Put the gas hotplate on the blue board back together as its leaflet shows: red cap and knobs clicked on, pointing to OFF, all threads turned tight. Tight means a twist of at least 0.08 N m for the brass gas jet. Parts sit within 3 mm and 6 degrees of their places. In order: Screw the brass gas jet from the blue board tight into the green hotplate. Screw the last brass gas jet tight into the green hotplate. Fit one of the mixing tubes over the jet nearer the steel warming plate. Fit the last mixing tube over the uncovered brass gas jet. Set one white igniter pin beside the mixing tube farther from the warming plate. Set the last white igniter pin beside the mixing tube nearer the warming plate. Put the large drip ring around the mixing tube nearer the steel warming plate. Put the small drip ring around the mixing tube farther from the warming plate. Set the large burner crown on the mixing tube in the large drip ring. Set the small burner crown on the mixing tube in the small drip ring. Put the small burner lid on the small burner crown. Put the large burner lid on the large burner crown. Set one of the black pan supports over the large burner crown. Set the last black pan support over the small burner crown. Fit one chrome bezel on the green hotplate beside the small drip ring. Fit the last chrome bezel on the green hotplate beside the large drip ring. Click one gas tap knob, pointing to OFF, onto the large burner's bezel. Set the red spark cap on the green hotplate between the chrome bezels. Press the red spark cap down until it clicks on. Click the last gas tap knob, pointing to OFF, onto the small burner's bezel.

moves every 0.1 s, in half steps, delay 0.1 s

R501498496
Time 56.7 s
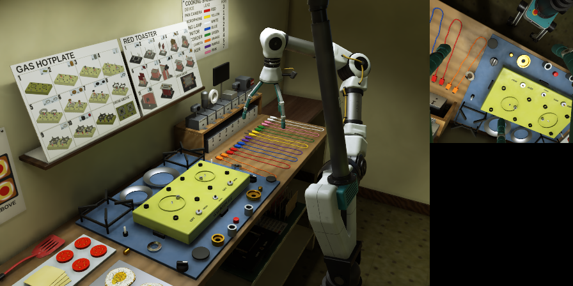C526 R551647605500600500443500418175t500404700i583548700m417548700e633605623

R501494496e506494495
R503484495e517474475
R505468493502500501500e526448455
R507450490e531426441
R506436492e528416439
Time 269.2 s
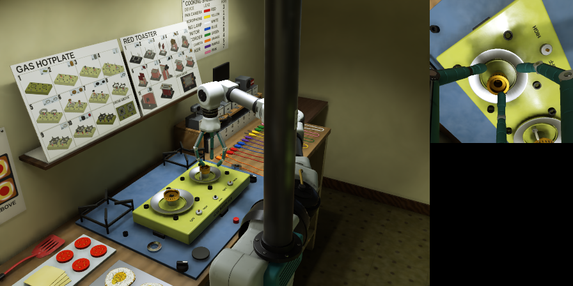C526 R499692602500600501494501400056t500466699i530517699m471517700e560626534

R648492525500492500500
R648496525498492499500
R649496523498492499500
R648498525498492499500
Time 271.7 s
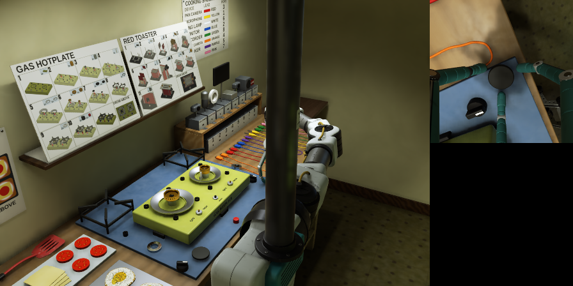C526 R558722613500600500505500400056t500466699i530517699m471517700e584637527

Rt500504500i496497500m504497500
Rt500504500m504497500
Rt500504500i496498500m504498500
Rt500504500i496498500m504498500
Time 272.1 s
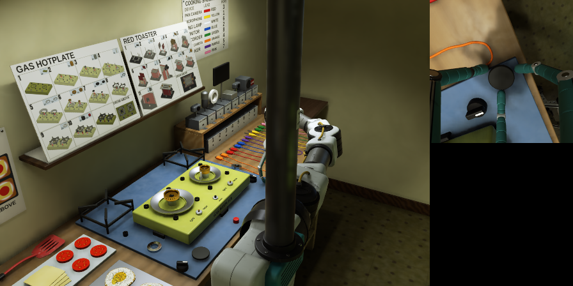C526 R558722614500600500505500400047t500470699i526515699m474514700e584637527

Rt500504500i496498500m504498500
Rt500504500i496498500m504498500
Rt500501500i498498499m503498499
Rt500505499i492495498m508495498
Rt500506498i491495497m509495497
hold
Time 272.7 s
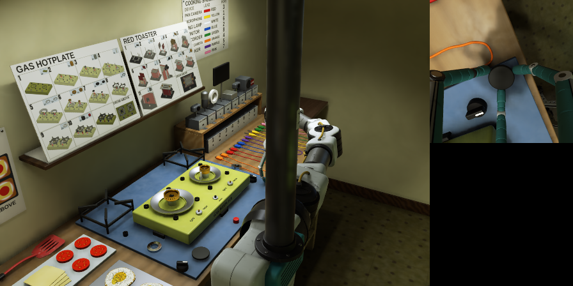C526 R558722614500600500505500400040t500473699i523513699m478512700e584637527

hold
hold
hold
R500494490
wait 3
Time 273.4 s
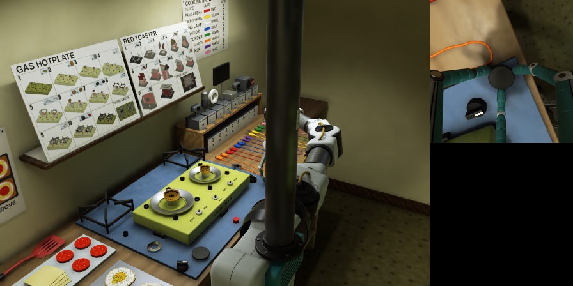C526 R558722613500600500505500400039t500473699i523513699m478512699e585637527

hold
R501466496
R499436494
R491396492
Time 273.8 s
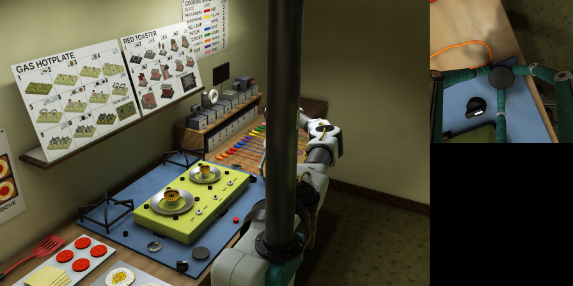C526 R558719613500600500505500400039t500473699i523513699m478512699e585637526

R481372489
R454366485
R426376480
R396404474498500499500
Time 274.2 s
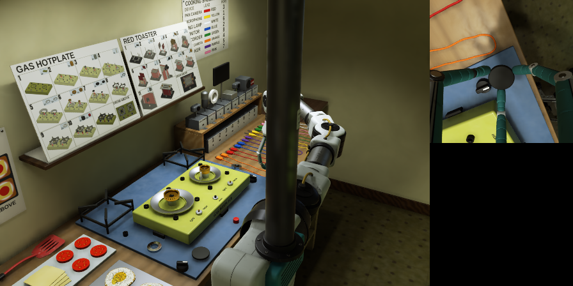C526 R552700612499600501505501400039t500473699i523513699m478512699e585634527

R374434471
R360462467
R353480466
R351490465
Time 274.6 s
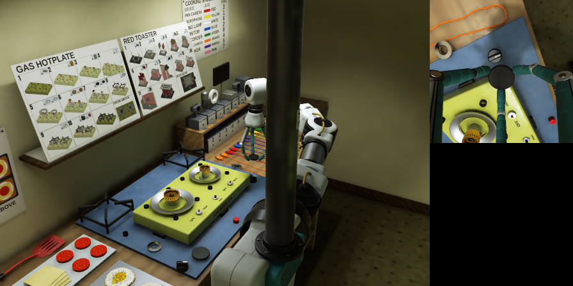C526 R532692608500600500505500400039t500473699i523513699m478512699e577631530

R349494466
R349496466
R349496466
R353496466
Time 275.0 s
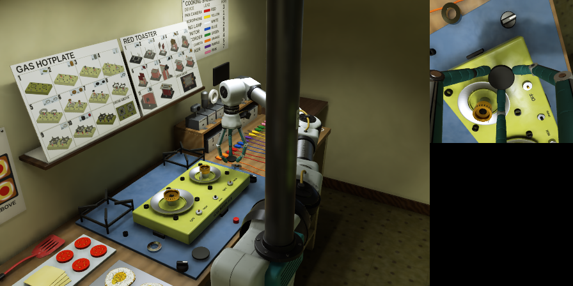C526 R509692603501600500505500400039t500473699i523513699m478512699e565629533

R362496468501500503500
R392504474
R424510479i492494498
R460510487
